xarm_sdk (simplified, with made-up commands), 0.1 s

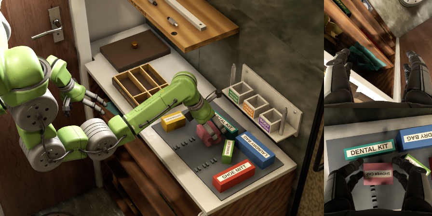R 663 -182 860, 46 -2 -89, -4 -100 0, 65, tips 18 -41 147, 18 40 147, -18 44 147, -18 -44 146. L 349 205 771, 37 1 -93, -70 66 -27, 126, tips 18 74 147, 18 -74 147, -18 -74 147, -18 74 147. Base. Camera -105 -1255 2152, 35 65 -68, 88 -48 -1
right.set_servo_cartesian([662.7, -182.1, 860.1, 180.0, -27.5, -2.0])
right.set_gripper_position(439)
right.move_thumb(18.4, -40.9, 146.6)
right.move_index(18.4, 40.3, 146.6)
right.move_middle(-18.4, 44.0, 146.6)
right.move_ring(-18.4, -44.0, 146.4)
left.set_servo_cartesian([349.1, 204.5, 770.8, -163.8, 14.5, -128.9])
left.set_gripper_position(850)
left.move_thumb(18.4, 74.0, 146.6)
left.move_index(18.4, -74.1, 146.5)
left.move_middle(-18.4, -74.1, 146.5)
left.move_ring(-18.4, 74.1, 146.5)
base.move(0.0, 0.0, 0.0)

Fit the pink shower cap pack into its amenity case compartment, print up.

right.set_servo_cartesian([662.7, -181.7, 866.3, 180.0, -27.5, -2.1])
right.set_gripper_position(456)
right.move_thumb(18.4, -41.4, 146.6)
right.move_index(18.4, 41.6, 146.6)
right.move_middle(-18.4, 41.0, 146.6)
right.move_ring(-18.4, -41.0, 146.4)
left.set_servo_cartesian([349.1, 204.6, 770.8, -163.8, 14.6, -128.9])
base.move(0.0, 0.1, 0.0)
